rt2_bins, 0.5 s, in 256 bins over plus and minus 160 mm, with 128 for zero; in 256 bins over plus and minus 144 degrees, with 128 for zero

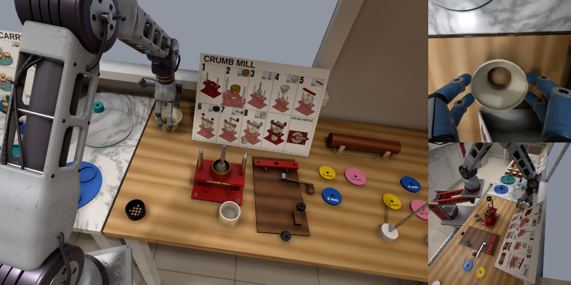R 834 -281 60, 0 -1 -100, 94 -34 0, 87, tips 19 -53 147, 18 51 147, -18 50 147, -18 -51 147. Base. Camera 126 -239 708, 63 -20 -75, -23 -97 7

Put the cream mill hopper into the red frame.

0 128 128 127 128 128 128 73 128 134 127 128 126 127 128 126 127 128 130 128 128 128 128
